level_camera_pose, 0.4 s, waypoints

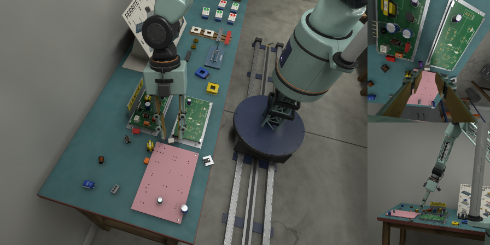R 10 703 422, 12 92 -38, 99 -15 -6, 47. Base. Camera 772, 6 84 55, 100 -7 0
R503676355512592462599485494047 B500500500

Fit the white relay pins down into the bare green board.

R502679352512592462599491509047
